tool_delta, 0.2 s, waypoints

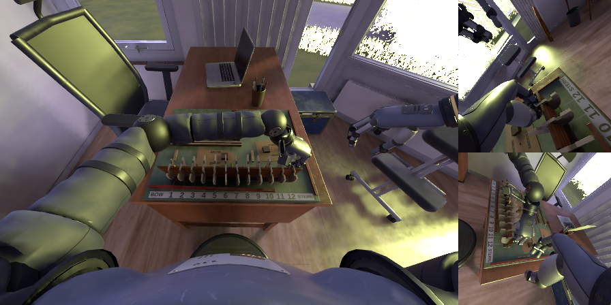R 360 321 248, -1 100 0, -80 0 59, 35, tips 15 22 125, 24 72 126, 6 72 126, -10 40 66, -21 39 60. L 227 480 284, 4 100 0, -100 4 2, 2, tips 15 -39 125, 24 -56 126, 7 -55 126, -10 -42 56, -22 -42 51. Base. Head 0 54. Camera 568, 0 82 58, 100 0 0

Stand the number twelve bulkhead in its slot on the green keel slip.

R520519512500500476522t500489500i500511500m500511500r500500500l500500500 L500500500500500500504t500501500i500497500m500497500r500501500l501501501 B500500500
